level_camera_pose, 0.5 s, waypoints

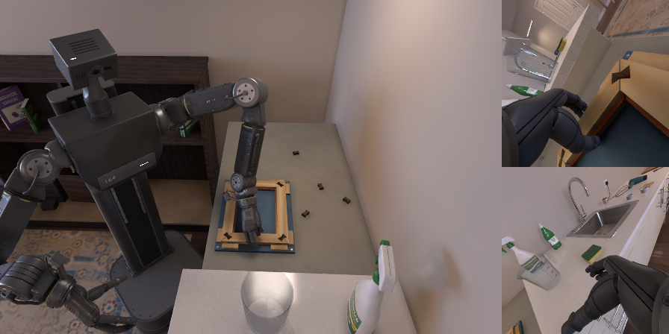R -278 650 295, 77 44 47, 40 25 -88, 81, tips 13 -10 103, 18 89 104, 3 90 105, -11 90 102, -24 88 86. L 4 865 606, 31 94 -12, 7 11 99, 37, tips 12 -14 104, 20 -64 105, 5 -64 105, -9 -36 47, -18 -35 43. Base. Camera 881, -1 66 75, 100 1 0
R430662324577544547540525412081t500500500i500500500m500500500r500500500l500500500 L501716401531594488507511599037t500500500i500500500m500500500r500500500l500500500 B500500500

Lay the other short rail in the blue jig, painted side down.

R430662324577544547539525412081 L501716401531594488507511599045t500505500i500496500m500497500r501501501l501501501
